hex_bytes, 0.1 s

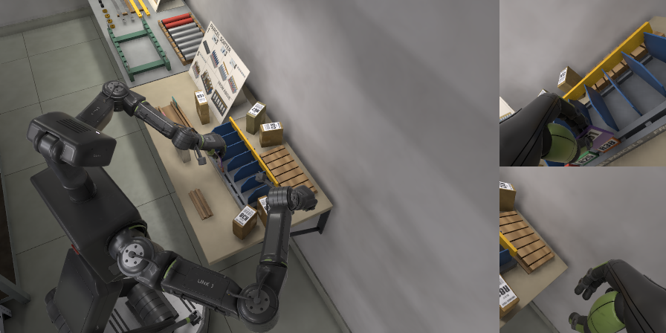R 168 1063 616, 1 100 2, 73 -2 68, 26, tips 15 26 125, 24 67 125, 6 67 125, -10 40 66, -22 39 59. L -110 1192 926, 5 99 14, -86 12 -50, 0, tips 15 -40 124, 24 -56 125, 7 -55 125, -10 -43 56, -22 -41 51. Base. Camera 1326, 1 81 59, 100 -1 0

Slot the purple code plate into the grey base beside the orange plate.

800800800800800800BB78008008008008008008008008008008008008008008008CD81A8437DF81380DFFF800800800800800800800800800800800800800800800800800800
